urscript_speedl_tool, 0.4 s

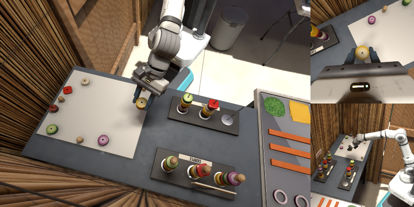R -18 527 264, -31 84 -44, -82 -1 57, 41. Camera 665, 6 89 45, 100 -6 0

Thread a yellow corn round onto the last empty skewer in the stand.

speedl(in_tool([-0.079, -0.199, -0.107, 0.10, 0.00, -0.20]), a=5)
rq_move(166)
